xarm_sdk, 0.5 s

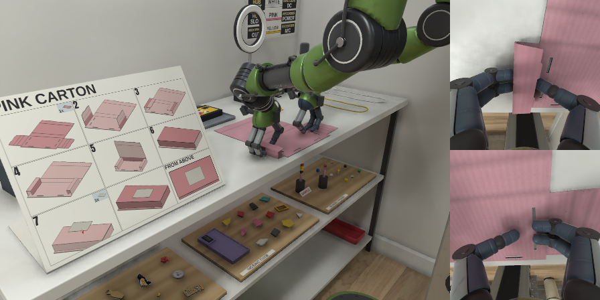R 405 -176 -1, 1 3 -100, -6 -100 -3, 17, tips 0 -16 126, 12 18 127, -12 18 127. L 415 36 2, 0 -8 -100, -6 -100 8, 28, tips 0 22 129, 12 -23 131, -12 -23 131. Base. Camera -123 840 429, 60 -69 -40, -76 -65 0
right.set_servo_cartesian([404.8, -175.8, -1.4, -178.1, -0.4, -3.6])
right.set_gripper_position(116)
right.move_thumb(0.0, -16.3, 125.5)
right.move_index(11.5, 18.0, 127.2)
right.move_middle(-11.5, 18.0, 127.1)
left.set_servo_cartesian([414.7, 36.0, 1.5, 175.6, -0.4, -3.2])
left.set_gripper_position(192)
left.move_thumb(0.0, 22.4, 129.2)
left.move_index(11.5, -23.1, 131.1)
left.move_middle(-11.5, -23.2, 131.0)
base.move(0.0, 0.0, 0.0)

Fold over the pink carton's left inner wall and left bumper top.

right.set_servo_cartesian([399.6, -175.5, -15.3, -177.8, 0.3, -3.6])
right.set_gripper_position(130)
right.move_thumb(0.0, -18.2, 128.5)
right.move_index(11.5, 17.9, 130.2)
right.move_middle(-11.5, 17.6, 129.5)
left.set_servo_cartesian([412.6, 29.0, 6.7, 190.9, -0.2, -2.9])
left.set_gripper_position(180)
left.move_thumb(0.0, 26.4, 131.2)
left.move_index(11.5, -16.5, 129.6)
left.move_middle(-11.5, -16.7, 130.0)
base.move(0.0, 0.1, 0.0)
